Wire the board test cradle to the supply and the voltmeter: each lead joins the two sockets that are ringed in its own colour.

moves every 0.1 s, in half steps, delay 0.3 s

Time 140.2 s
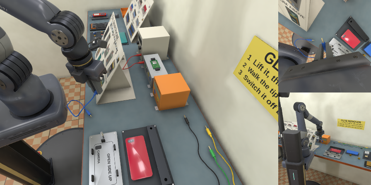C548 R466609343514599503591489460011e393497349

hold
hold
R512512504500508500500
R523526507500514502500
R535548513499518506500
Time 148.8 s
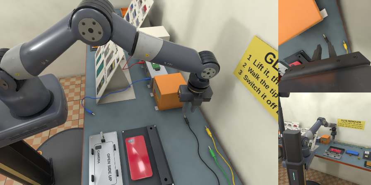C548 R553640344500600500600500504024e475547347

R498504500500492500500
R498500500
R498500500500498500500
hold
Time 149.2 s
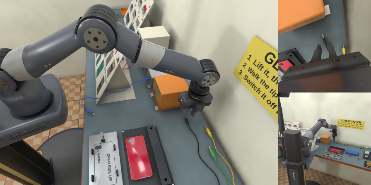C548 R555645342500600500598500518024e477552346

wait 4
R498496502
hold
hold
hold
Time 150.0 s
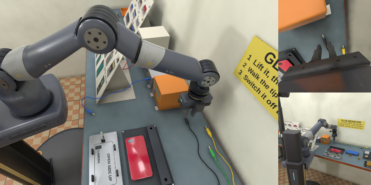C548 R555646342500600500598500519024e477552346

R498510500
R500522498
R500530498
R500532498
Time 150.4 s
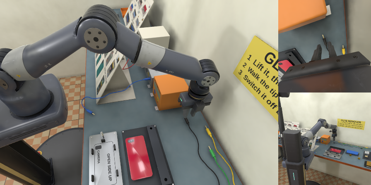C548 R555646342500600500598500519024e477552346

R498532498
R498526500
R498518500
R498512500
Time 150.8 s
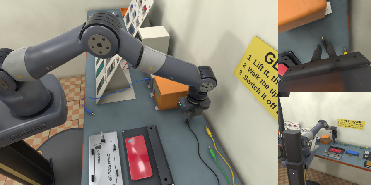C548 R555653342500600500598500519024e479555345

R498506500
hold
hold
R498502500498500500476
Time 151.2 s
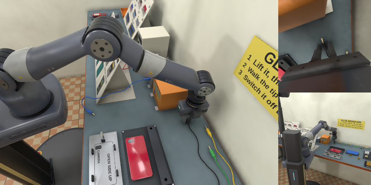C548 R555656342500600500598500519024e480558345

hold
hold
hold
hold
hold
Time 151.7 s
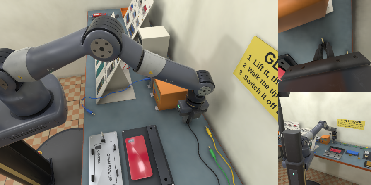C548 R555656342500600499598500519012e480558346

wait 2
R498488500500506500500
R494472497500516500500
R484448496500524500500
R472430494498528502500
R462416501495532505500
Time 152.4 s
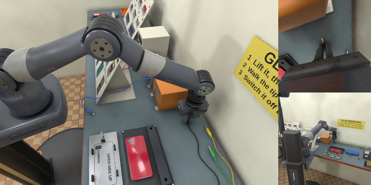C548 R555656342500600500598501518011e480558346

R450414512493534509500
R442418525491534511500
R439430536490534513500
R435440548490534513500
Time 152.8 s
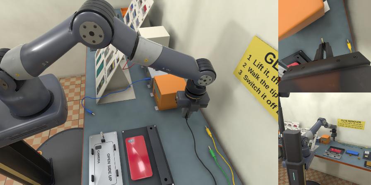C548 R550642341498600498600502497011e475546346

R434452558488532515500
R435464568488532515500
R436476574488532515500
R437488581488532513500
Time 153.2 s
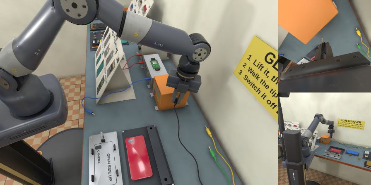C548 R537627349488599493595509471011e467533351

R438500585489532511500
R442510587489532509500
R446520590489532505500
R450530588490530501500
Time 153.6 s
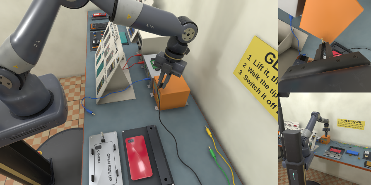C548 R523622365476596487585514449011e462528360

R456538587492530497500
R463544586495530491500
R469550585498530486500
R476550576500530482500
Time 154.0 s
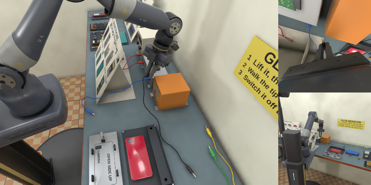C548 R512626384469594485570511429011e459529370

R481546566503530478500
R487538555507528475500
R492532547509526475500
R495524536507524477500
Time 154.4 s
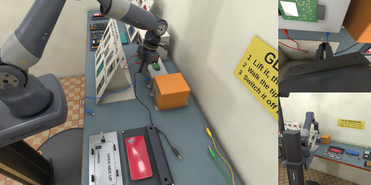C548 R505636402475596488553503415011e457530379

R497516526507524479500
R496508516506522485500
R497506508505518491500
R499506504503514494500
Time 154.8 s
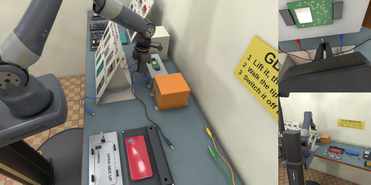C548 R503644413491600496535499406011e454529384

R498504500501510496500
hold
hold
hold
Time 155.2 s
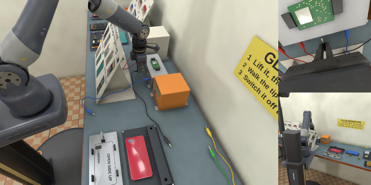C548 R503646415499600500521500402011e452527384

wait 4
R500498498
hold
hold
R498500498
hold
R500498498
R504498499
R510498499
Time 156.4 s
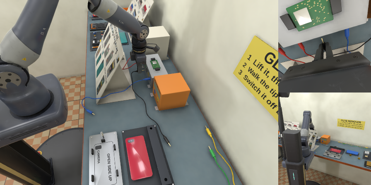C548 R503646415500600500519500402011e452527384

R518498500
R524498501
R528500504
R532498504
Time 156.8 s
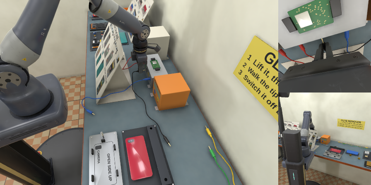C548 R504646415500600500519500402011e452528384

R530498504
R530498504
R524498501
hold
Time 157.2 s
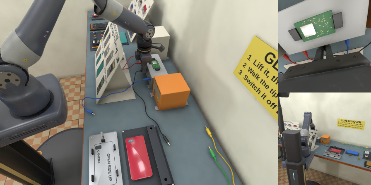C548 R509646416499600499520500402011e455531385

hold
R508498499
R496498497
R495498495
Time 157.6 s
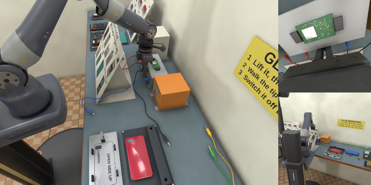C548 R510647416497600499520500402011e456532385

hold
hold
R497496496500502500513
hold
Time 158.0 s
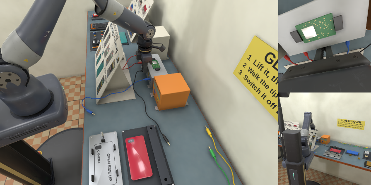C548 R510647416500600500520500402011e455531385

R498498498
hold
hold
hold
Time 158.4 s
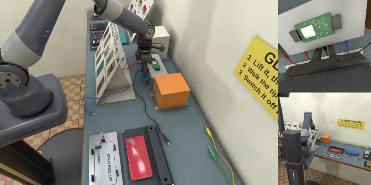C548 R509646416500600500519500402024e455530384

R496490499500506498497
R494480499501514496500
R491472495499522496500
R488470484496528497500
R491472464494534497500
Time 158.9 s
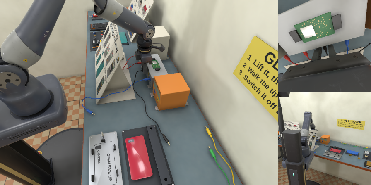C548 R509646416500600500517500401022e454530384

R497474445494536497500
R502480422492534497500
R507484402490534497500
R512490395491532495500
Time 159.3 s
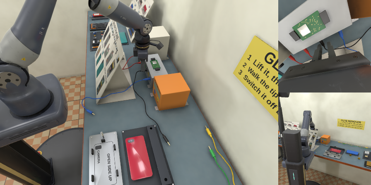C548 R507640413503600497497497400021e451525382

R514492393493528493500
R514494391493526493500
R514496391493526491500
R516498393493524489500
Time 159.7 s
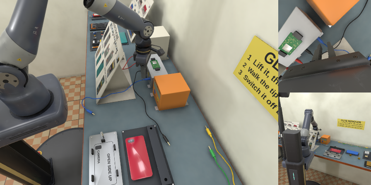C548 R509637394504599490472492404021e450521374

R518498393493524489500
R520500394494526487500
R522504392494526485500
R524506394494526485500
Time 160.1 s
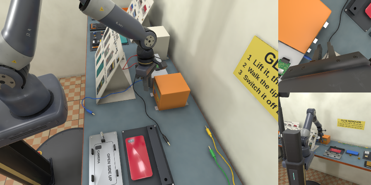C548 R513636371508598485453490412021e450518364

R526510394494526485500
R531514399494528483500
R537518402494530483500
R537520416494530485500
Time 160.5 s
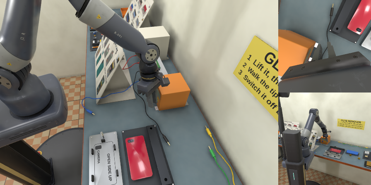C548 R518637348514597479436492423021e452518355

R533518432496528487500
R524516453495524491500
R516512472495520493500
R508508487495514495500
